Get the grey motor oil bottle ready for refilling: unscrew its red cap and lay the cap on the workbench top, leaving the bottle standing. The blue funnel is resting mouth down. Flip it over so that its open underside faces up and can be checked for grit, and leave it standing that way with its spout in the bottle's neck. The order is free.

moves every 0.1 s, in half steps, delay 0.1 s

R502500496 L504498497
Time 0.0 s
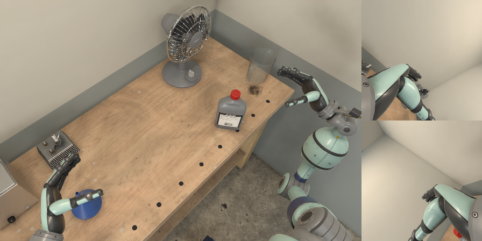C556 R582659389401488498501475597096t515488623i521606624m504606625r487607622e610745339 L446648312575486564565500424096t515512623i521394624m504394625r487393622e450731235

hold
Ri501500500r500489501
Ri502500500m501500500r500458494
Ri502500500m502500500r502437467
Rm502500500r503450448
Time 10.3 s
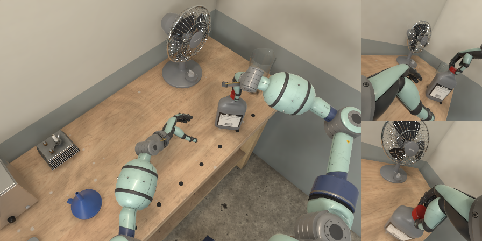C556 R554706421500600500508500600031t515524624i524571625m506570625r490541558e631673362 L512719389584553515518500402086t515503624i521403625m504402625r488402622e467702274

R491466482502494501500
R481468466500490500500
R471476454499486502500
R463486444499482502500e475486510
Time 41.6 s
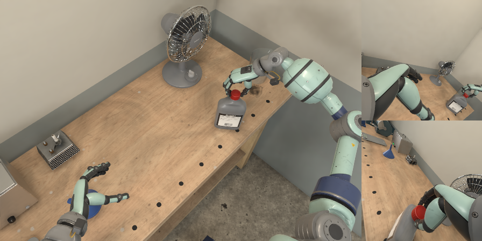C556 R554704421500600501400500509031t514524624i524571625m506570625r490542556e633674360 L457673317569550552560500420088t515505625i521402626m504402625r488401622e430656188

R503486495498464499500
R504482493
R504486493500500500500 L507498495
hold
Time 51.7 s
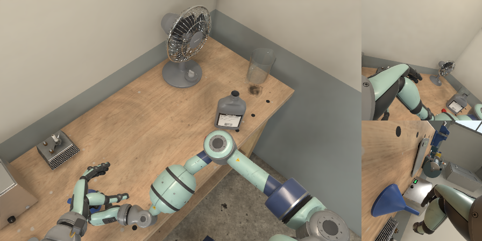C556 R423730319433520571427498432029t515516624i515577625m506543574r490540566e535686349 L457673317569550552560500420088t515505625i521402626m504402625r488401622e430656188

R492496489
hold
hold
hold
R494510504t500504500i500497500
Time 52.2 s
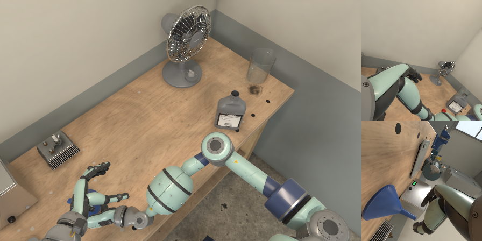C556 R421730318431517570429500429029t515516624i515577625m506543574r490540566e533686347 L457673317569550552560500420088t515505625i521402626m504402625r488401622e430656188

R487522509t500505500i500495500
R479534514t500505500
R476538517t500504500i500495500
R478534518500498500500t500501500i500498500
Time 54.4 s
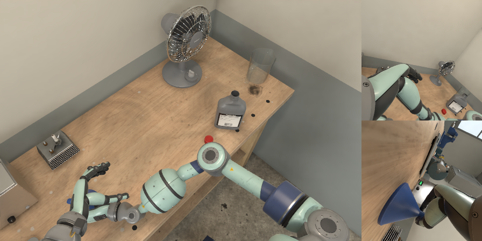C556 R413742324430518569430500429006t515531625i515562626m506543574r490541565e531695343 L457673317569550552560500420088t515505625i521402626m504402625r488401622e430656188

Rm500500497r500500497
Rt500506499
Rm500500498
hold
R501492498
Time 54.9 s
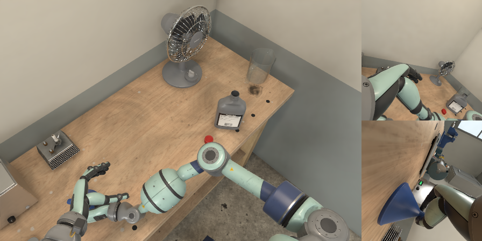C556 R413742324430518569430500429006t515532624i516561625m507543569r490541561e531695343 L457673317569550552560500420088t515505625i521402626m504402625r488401622e430656188

R501484498
R501474498
R504470497
R504468497
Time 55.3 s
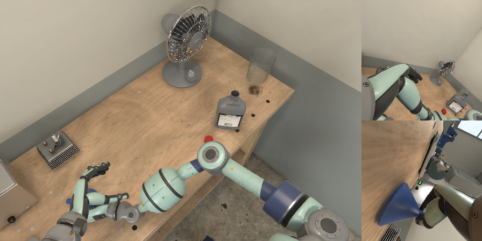C556 R412739324430518569430500429006t515532625i516561625m507543569r490541561e531693343 L457673317569550552560500420088t515505625i521402626m504402625r488401622e430656188

R504472497
R502480496
hold
hold
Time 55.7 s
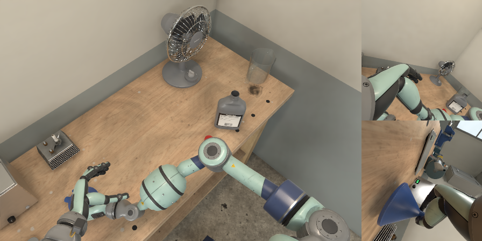C556 R412734324430518569430500429006t515532625i516561625m507543569r490541561e531690344 L457673317569550552560500420088t515505625i521402626m504402625r488401622e430656188

R503498499
hold
hold
hold
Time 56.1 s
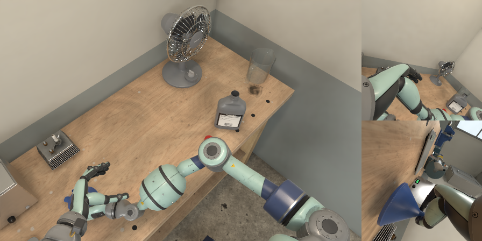C556 R412734324430518569430500429006t515532625i516561625m507543569r490541561e531690344 L457673317569550552560500420088t515505625i521402626m504402625r488401622e430656188

R503498499
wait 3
R511482505494500504500
R522468513487498509500e522504522
R538456528478496513500e545506540
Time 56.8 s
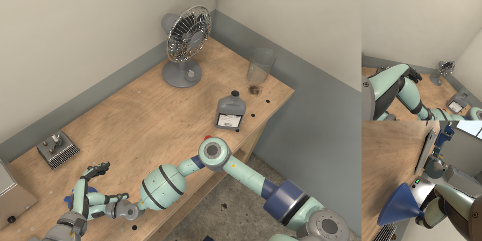C556 R413733325430518569430498429006t515532625i516561625m507543569r490541561e532690345 L457673317569550552560500420088t515505625i521402626m504402625r488401622e430656188

R552450535471494517500e564518550
R562442542468494520500e576522554
R565448544465494520500e583532548
R563450543465494520500e587542541
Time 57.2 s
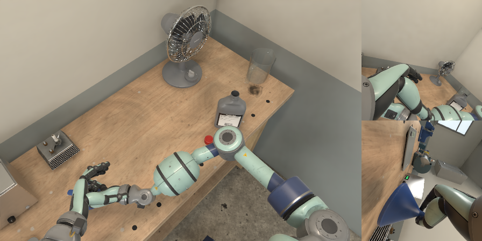C556 R422723332425523562433477429006t515532625i516561625m507543569r490541561e546690356 L457673317569550552560500420088t515505625i521402626m504402625r488401622e430656188

R563444545467492521500e582540532
R563450543467492521500
R565448544467494521500
R565448544465494520500
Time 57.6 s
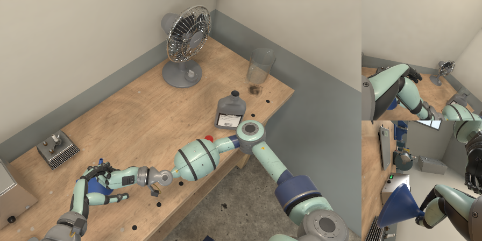C556 R435713342419527552442450435006t514532625i516561625m507543569r490541561e565696365 L457673317569550552560500420088t515505625i521402626m504402625r488401622e430656188

R565448544465494520500t502506498i500496499
R565448544465494520500e567554496
R563448543467494521500e559554489
R563448540467494521500e550554485
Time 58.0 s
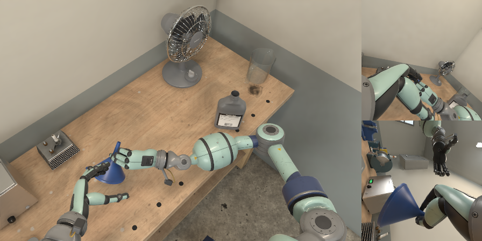C556 R448703351413528541453428449005t515532624i515561625m507543569r490541561e583705366 L457673317569550552560500420088t515505625i521402626m504402625r488401622e430656188

R563448540467494521500
R564446541464494522500
R563446543465494520500
R563446540467494521500
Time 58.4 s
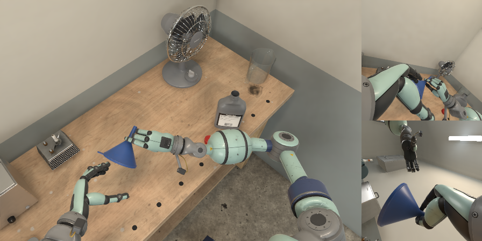C556 R461692361408524531466411468005t515532624i515561625m507543569r490541561e597714364 L457673317569550552560500420088t515505625i521402626m504402625r488401622e430656188

R563446540467494521500
R563450540465494520500
R563452540464494522500
R564462541466498523500
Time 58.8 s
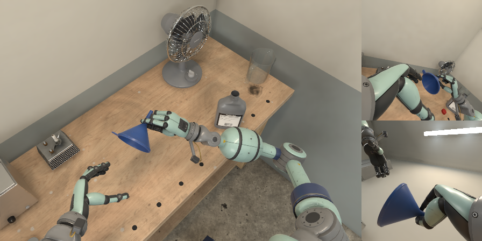C556 R474682370404518521480402491005t515532624i515561625m507543569r490541561e604724358 L457673317569550552560500420088t515505625i521402626m504402625r488401622e430656188

R565476540466502523500
R566490538465504520500
R566500538465506520500
R565504535465506520500e497546458
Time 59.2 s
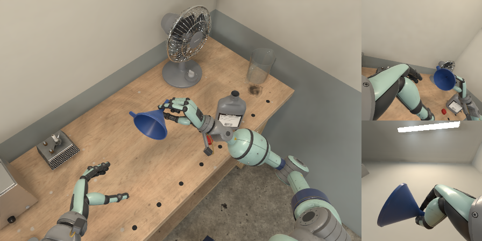C556 R488677379402508517495401516005t515532624i515561625m507543569r490541561e608734349 L457673317569550552560500420088t515505625i521402626m504402625r488401622e430656188

R565508535465508520500e499540462
R565506535465508520500e501532467
R566508538465508520500e502528470
R567506536465508520500e504520475
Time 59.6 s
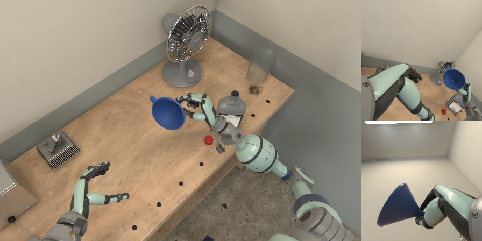C556 R501679387402499521510409541005t515532624i515561625m507543569r490541561e614742341 L457673317569550552560500420088t515505625i521402626m504402625r488401622e430656188

R565508535465508520500e505514480
R565506535465506520500t500505499i501494499e508510484
R564508537465506520500e508506488
R564508537465508520500e511500492
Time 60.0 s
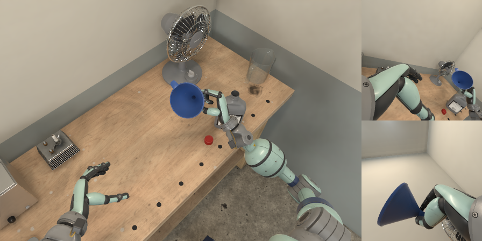C556 R515680396404491527524425561005t515532624i515561626m507543569r490541561e620744335 L457673317569550552560500420088t515505625i521402626m504402625r488401622e430656188

R565508535466508519500e513498496
R567506536466508519500e514494498
R567508536465506520500e515492501
R565506535465506520500e515488505
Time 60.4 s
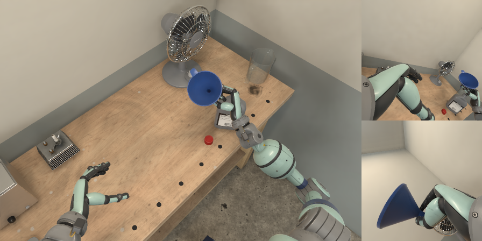C556 R528682404407486535537447576006t514531624i516561626m507543569r490541561e627743332 L457673317569550552560500420088t515505625i521402626m504402625r488401622e430656188

R565508535466508519500e514486507
R567506536466508519500e515484510
R565506535466508519500e514482512
R560506532469506518500e512482513
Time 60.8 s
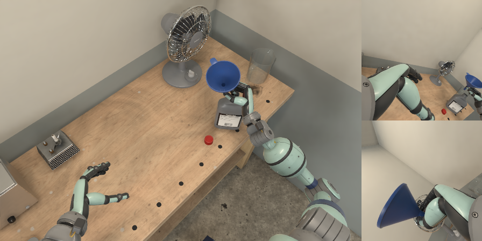C556 R542684413411483543546473585006t514532624i516561626m507543569r490541561e634740331 L457673317569550552560500420088t515505625i521402626m504402625r488401622e430656188

R554504527472506515500e509482513
R541504521479504512500e502486514
R529502513485504508500e496490516
R515500505
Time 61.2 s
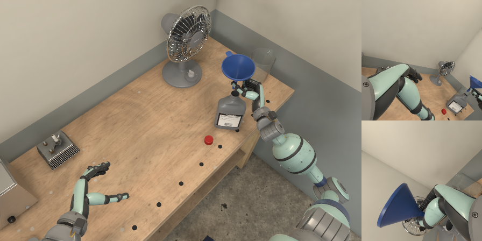C556 R553685419415482549551496586006t514532624i516561626m507543569r490541561e639736331 L457673317569550552560500420088t515505625i521402626m504402625r488401622e430656188

R507498499
hold
R504498497499500502500
hold
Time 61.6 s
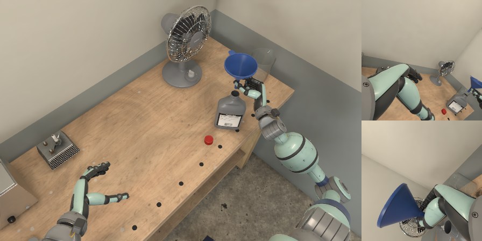C556 R554686420416483551552500586006t514532624i516561626m507543569r490541561e640736331 L457673317569550552560500420088t515505625i521402626m504402625r488401622e430656188

hold
R507512499
R510524498
R512530499t502506499
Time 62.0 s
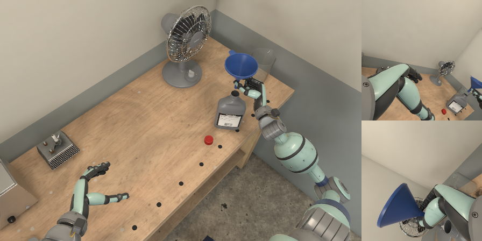C556 R555686420416482551552500586006t514532624i516561626m507543569r490541561e639736330 L457673317569550552560500420088t515505625i521402626m504402625r488401622e430656188

R510530498
R507530499
R504530497
R502528496499500497500e491504504
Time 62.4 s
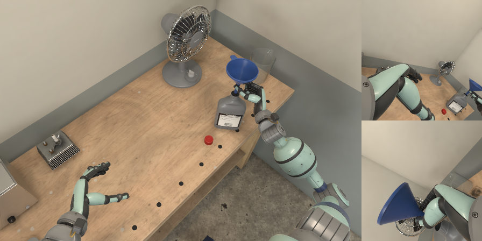C556 R556693421416482551552500586006t516532625i516561626m507543569r490541561e639740326 L457673317569550552560500420088t515505625i521402626m504402625r488401622e430656188

R503528499496500494500e499494511
R503526499493500487500e504486518
R503526499491500487500e505480521
R503522499493500487500e504480522
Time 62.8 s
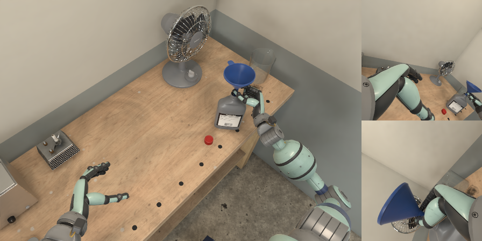C556 R556699421415488551552500586006t516532625i516561626m507543569r490541561e640740324 L457673317569550552560500420088t515505625i521402626m504402625r488401622e430656188

R503516499494500490500
hold
R502500496
hold
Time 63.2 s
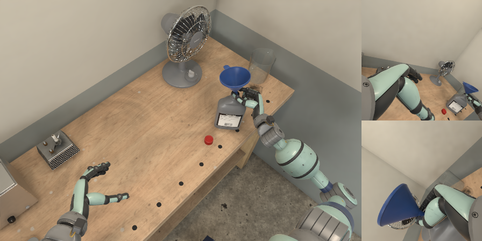C556 R555703421414496552552500586006t516532625i516561626m507543569r490541561e644736325 L457673317569550552560500420088t515505625i521402626m504402625r488401622e430656188

R504500497
Rt500504499i500496499
Rt500501500i500499500
Rt500499500i500501500
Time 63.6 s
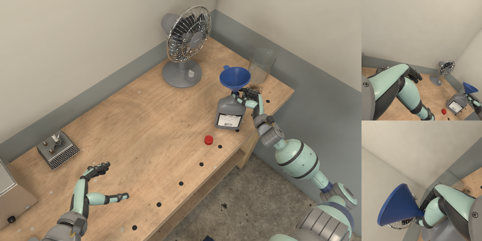C556 R555704421414496552552500586006t516532625i516561626m507543569r490541561e644737325 L457673317569550552560500420088t515505625i521402626m504402625r488401622e430656188

hold
Rt500499500i500501500
Rt500499500
Rt500497500i499503500
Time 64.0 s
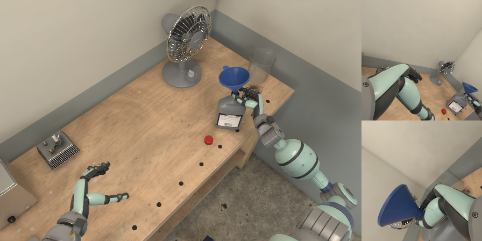C556 R555704421414496552552500586008t515530625i515562626m507543569r490541561e644737325 L457673317569550552560500420088t515505625i521402626m504402625r488401622e430656188

Rt500493499i499507499m500500502r500500502
Rt500490499i500509499r500500503
Rt500490500i500510500m500500502r500500504
Rt500490500i500510500m500500502
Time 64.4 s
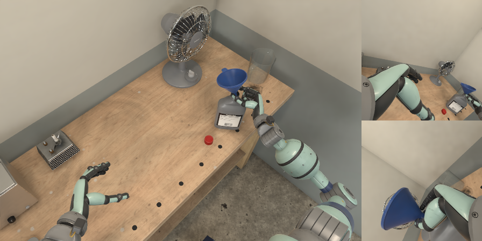C556 R555704421414496552552500586017t515524624i515569625m507543570r490541563e644737325 L457673317569550552560500420088t515505625i521402626m504402625r488401622e430656188

Rt500490500i500510500m500500503
Rt500493500m500500503
Rt500497500i500504500
hold
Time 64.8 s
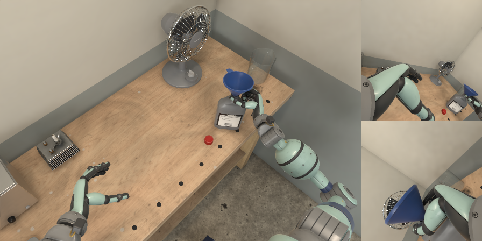C556 R555704421414496552552500586035t515512624i515581625m507543573r490541565e644737325 L457673317569550552560500420088t515505625i521402626m504402625r488401622e430656188

hold
R504498496t500499500i500501500
R514498489t500496500i500504500
R527500482t500492500i500508500
R539500477t500491500i500509500r500499501
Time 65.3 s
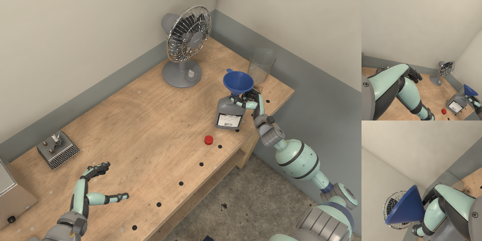C556 R556704420414496552552500586038t515510624i515584626m507543574r490541565e644737324 L457673317569550552560500420088t515505625i521402626m504402625r488401622e430656188

R546500471
R548500466e524492474
R548500462
R549500455
